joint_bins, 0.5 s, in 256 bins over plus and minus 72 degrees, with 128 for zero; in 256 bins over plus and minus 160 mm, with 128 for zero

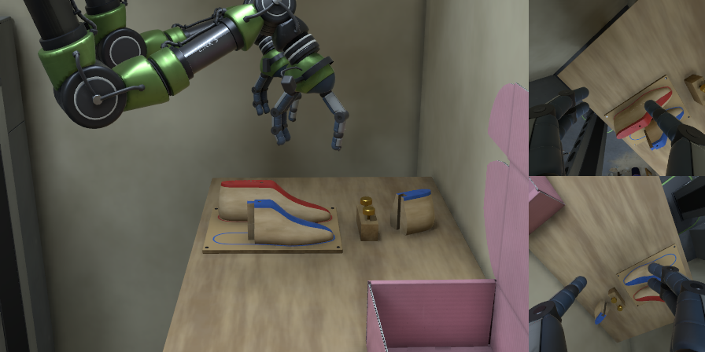R joints -23 11 104 -30 -87 -135, 543 -81 282, 0 0 -100, -88 47 0, 85, tips 0 -52 146, 12 51 147, -12 51 146. L joints 28 7 98 38 -91 111, 502 372 214, 0 0 -100, 70 -72 0, 77, tips 0 48 146, 12 -46 147, -12 -46 147. Torso joints 816. Base. Camera 441 -1351 669, 1 94 -34, 100 -2 -2

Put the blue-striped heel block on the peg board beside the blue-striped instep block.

128 128 128 128 128 128 172 128 128 128 128 128 128 128 128 128 128 128 128 128 128 128 158 128 128 128 128 128 128 128 128 128 128 137 128 100
